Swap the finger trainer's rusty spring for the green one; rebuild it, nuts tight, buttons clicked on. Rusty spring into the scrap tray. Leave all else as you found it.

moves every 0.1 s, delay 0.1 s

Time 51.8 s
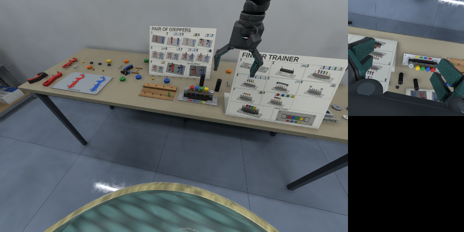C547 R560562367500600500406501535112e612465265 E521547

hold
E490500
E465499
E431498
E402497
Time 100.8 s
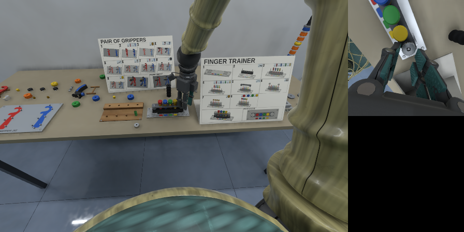C546 R519608378501600500574499568025e535456304 E483546

R505500505500471500500
R505499507500451500500e548502518
R504499509500443500496e556506521
R502500510500441500500e554509522
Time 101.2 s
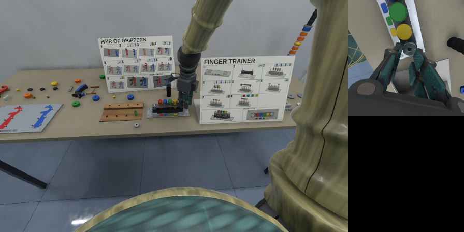C546 R520608380500600500531500595024e551457310 E483546

R499500509500441500500e552513522
R497500509500442500500e550516523
R495500508500443500500e548519523
R494500507500447500500e543520522
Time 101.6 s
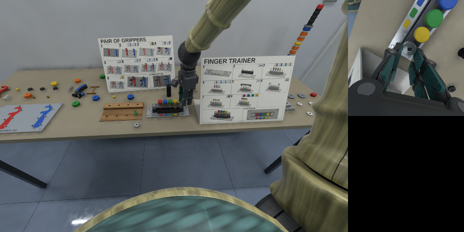C546 R519608385500600500436500577024e573464320 E483546

R496500504500467500500e527513514
R498500501500489501500
hold
hold
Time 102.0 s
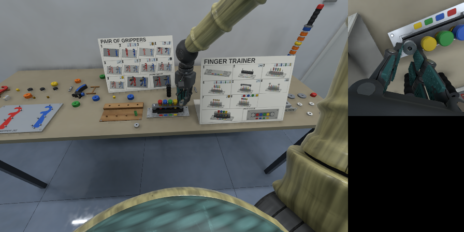C546 R518608386500600500416500554024e580468324 E483546

R500500498500504500510
R501500497500512500507
R503500495500531500500
R505499494500549500500e462482481
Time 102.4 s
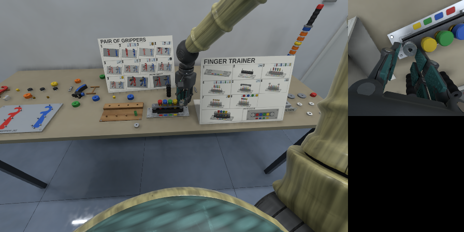C546 R518608385499600500425500566031e574464320 E483546

R504499492500556500500e456483478
R503499490499558500500e453485478
R501500490499558500500e450488478
R498499491500557500500e448491479
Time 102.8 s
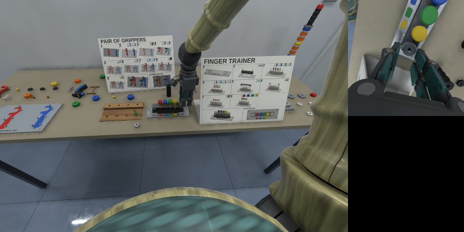C546 R520608381500600500501500600031e554458311 E483546

R496499491500557500500e447494479
R495500492500553500490e451497481
R497500496500529500500
R500500500500500500500
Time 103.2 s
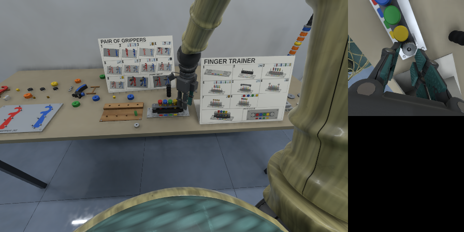C546 R519608378500600500573500568025e535456304 E483546

R504500504500471500500
R505500507500451500500e546502518
R504500509500442500496e555506522
R502500510500441500500e554509522
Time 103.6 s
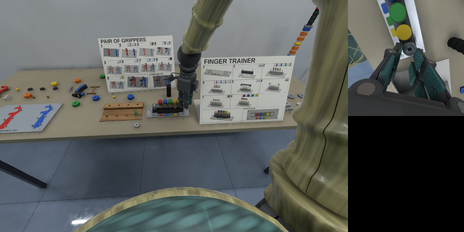C546 R520608380500600500531500595024e552457310 E483546

R499500510500442499500e551513522
R497500509501442500500e550516523
R495500508500442500500e548518523
R494500507500447500500e542519521
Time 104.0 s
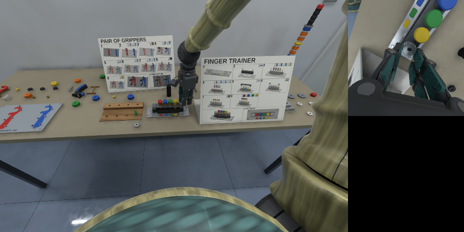C546 R519608384500600500444500583024e573464320 E483546

R497500503500471500500e524512511
R500500499500500501510
R503500495500529500506
R505500493500549500500e460481480
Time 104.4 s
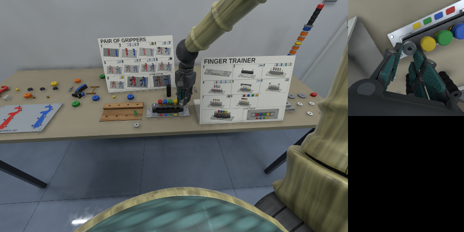C546 R519608385500600499431500572035e574465321 E483546

R503499491501557500500e455481477
R503499490500558500500e452483477
R501500490500558500500e450487478
R498500491500558500500
